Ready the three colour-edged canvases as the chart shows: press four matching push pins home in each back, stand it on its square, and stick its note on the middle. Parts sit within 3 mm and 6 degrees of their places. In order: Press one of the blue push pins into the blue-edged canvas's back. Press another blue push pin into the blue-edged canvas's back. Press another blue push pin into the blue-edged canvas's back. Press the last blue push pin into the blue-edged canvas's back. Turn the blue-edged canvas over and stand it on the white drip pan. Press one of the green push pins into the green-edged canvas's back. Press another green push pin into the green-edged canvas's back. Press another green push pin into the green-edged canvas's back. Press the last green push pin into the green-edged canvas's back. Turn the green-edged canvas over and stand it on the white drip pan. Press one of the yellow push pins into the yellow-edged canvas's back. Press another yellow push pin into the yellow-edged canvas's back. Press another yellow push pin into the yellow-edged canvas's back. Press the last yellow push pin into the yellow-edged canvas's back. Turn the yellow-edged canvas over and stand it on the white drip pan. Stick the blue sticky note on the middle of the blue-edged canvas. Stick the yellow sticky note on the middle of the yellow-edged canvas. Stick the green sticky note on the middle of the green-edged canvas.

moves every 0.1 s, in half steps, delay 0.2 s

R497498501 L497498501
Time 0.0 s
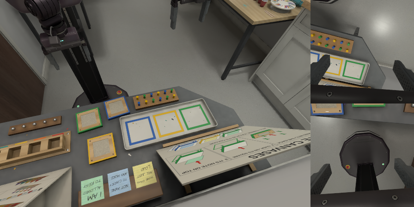C556 R418610369500600500410500457110e370484349 L526578389500600500590500543110e502489458

hold
L500498504
R497500501 L504500511497498501500
L509504515495498502500
L512508521495498502500
L513510524495498502500
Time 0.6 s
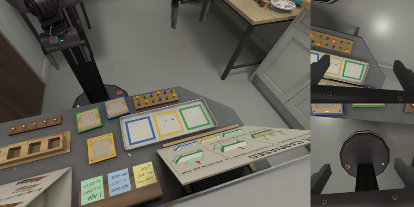C556 R417610369500600500410500457110e370484349 L527578390499600499590501544110e503490459

L514514526494496504500
L513520530493498506500
L510528531490498507500
L507536527490500508500
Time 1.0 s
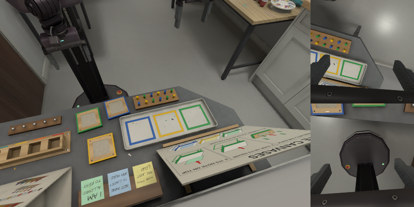C556 R418610369500600500410500457110e370484349 L531581394497600495589505545110e504494466

L500544524489502510500
L492552518488504512500e512554527
L481558507488508512500e514568526
L472562498486512511500e515576520
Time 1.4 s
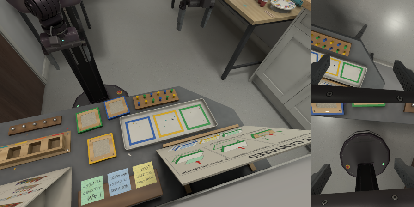C556 R418610369500600500410500457110e370484349 L533589400490599487588515544110e506503474

L462566487485514513500e516576509
L449568472485520513500e517578497
L437568460486524511500e518582484
L429564448486528511500
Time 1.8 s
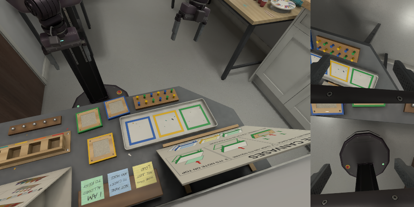C556 R418610369500600500410500457110e370484349 L528604400478595478589529535110e509518479

L423558438485534509500
L415552437486538507500e519568449
L411542431487540505500e515558439
L405532424485546500500e517548424
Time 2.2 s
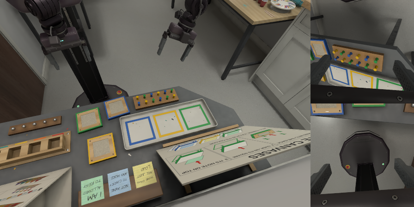C556 R418610369500600500410500457110e370484349 L513619389464590475591539510110e512536474

L406528431488548497500e513536418
L415520437488550492500e510522416
L422516445490550489500e506514410
L433510450489548486500e503500411
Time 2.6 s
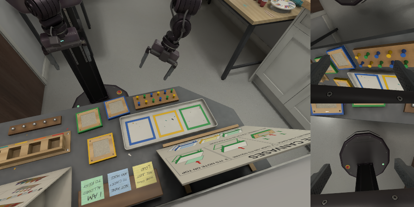C556 R418610369500600500410500457110e370484349 L493627373455587480588540475110e515546458

L443506456490548482500e500488414
L455504464492548479500e496480412
L468502468495546478500e492470422
L481498474495542478500e489466427
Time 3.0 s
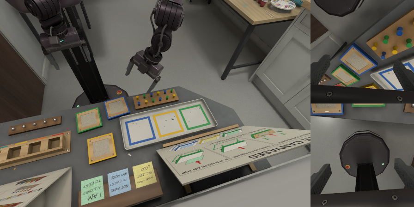C556 R418610369500600500410500457110e370484349 L478630362458590490575528441110e516546439

L493496477496538476500e487464432
L502496481496536476500e485460441
L510494483496532476500e486462449
L514490484497528477500e483462455
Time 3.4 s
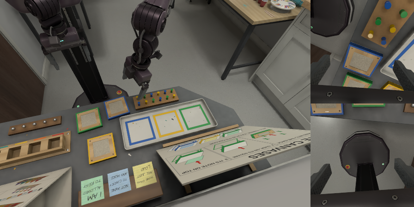C556 R417610369500600500410500457110e370484349 L474630355473596498555514418110e514539424

L515490487499524478500e483466459
L517488488500520480500e484472467
L517490492500516485500e486476474
L514490493499512488500e489478482
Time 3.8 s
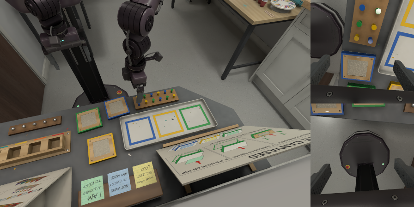C556 R418610369500600500410500457110e370484349 L477629351490599500536503407110e510530414

L511492496500508491500e492486488
L503496499501504494500e491494485
hold
L497498501
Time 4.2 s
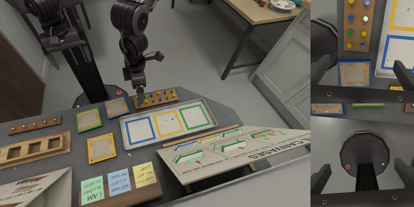C556 R418610369500600500410500457110e370484349 L481627350499600500527500404110e508526411

hold
hold
hold
hold
hold
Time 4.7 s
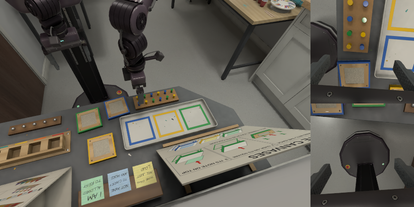C556 R418610369500600500410500457110e371484349 L481627349500600500527500404110e508525410

L495498502
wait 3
L497520501500500500460
L497544501500500500460
L499558502500500500460
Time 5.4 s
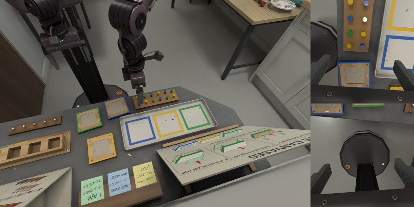C556 R418610369500600500410500457110e370484349 L481627350500600500527500404110e508525410

L497562501
L497552501
L497536503498502499460
L497516503498502499460
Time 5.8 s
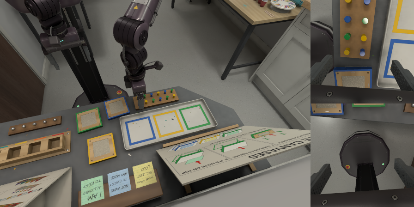C556 R418610369500600500410500457110e370484349 L481639350500600501527501404095e506532407

L499502502498500499460
L497498501500498500471
L497498501
L497498501500500500500
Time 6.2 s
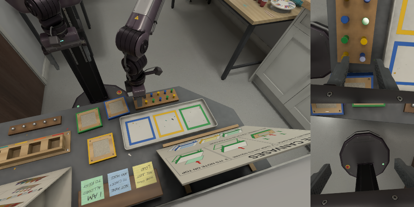C556 R418610369500600500410500457110e370484349 L481644350500600500526500403037e506534407

hold
hold
L497516501
L498532499500498500500
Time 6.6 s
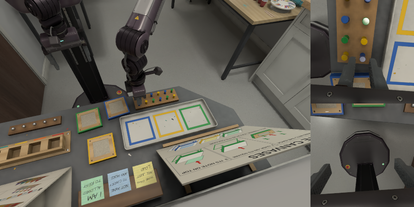C556 R418610369500600500410500457110e370484349 L480644350500600500526500404022e506534407

L497534501
L497526501e491508487
L497514501e493504490
hold
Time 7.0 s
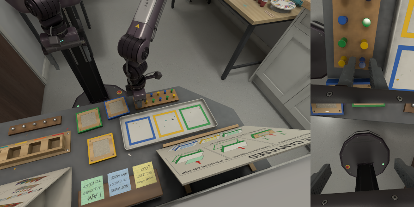C556 R418610369500600500410500457110e370484349 L480651350500600500527500404022e505538405

hold
L499498502500500500478
L499498502
L497498501
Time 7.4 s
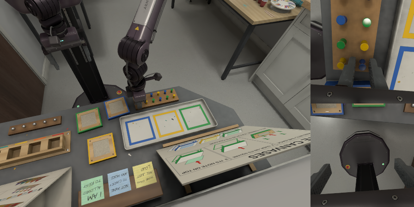C556 R418610369500600500410500457110e370484349 L480652350500600500527500404022e504538405

hold
hold
hold
hold
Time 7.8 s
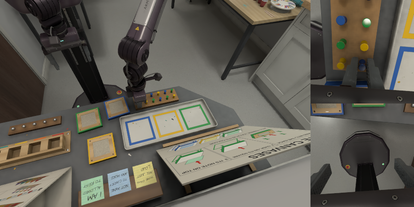C556 R418610369500600500410500457110e370484349 L480652350500600500527500404011e504538405

hold
L497496501
L497480501
L497466501
L499462502
L497466501
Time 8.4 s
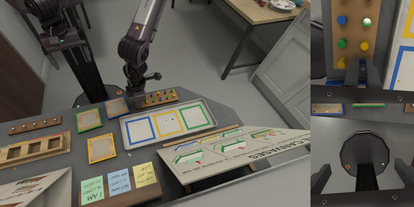C556 R418610369500600500410500457110e370484349 L480650349500600500527500404010e505537405

L497480501
hold
hold
hold
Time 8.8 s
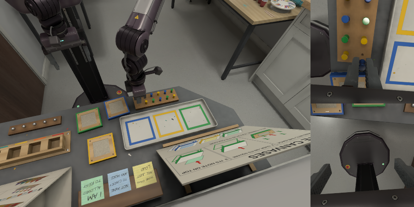C556 R418610369500600500410500457110e370484349 L480644350499600500527500404010e506534407

hold
L497492501498508499500
L496484500498518499500
L494480499500526500500
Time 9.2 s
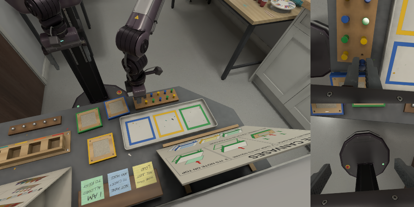C556 R418610369500600500410500457110e370484349 L480644350500600500526500404010e506534407

L492478499501532498500
L489476495501534498500
L485478493500534500500e488482483
L484480491500534500500e488480483
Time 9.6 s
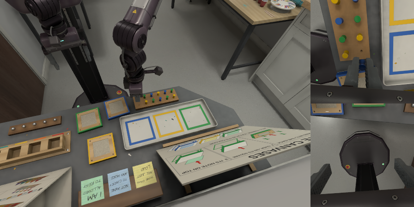C556 R418610369500600500410500457110e370484349 L480640349500600500505500400010e506531407

L483484490500534500500
L480488491500534500500
L479492488500534500500
L479498488500534500500
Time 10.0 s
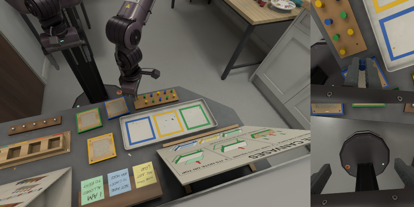C556 R418610369500600500410500457110e370484349 L476636347500600500479500402010e504527404

L479502488500534500500
L479506488500534500500
L481510489498532499500
L484514491498532499500
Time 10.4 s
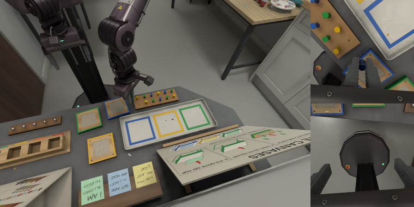C556 R418610369500600500410500457110e370484349 L472636344500600500454500411010e501526400

L486516492500534500500
L487518494500534500500
L488520497500534500500
L491520496498532499500e493520490
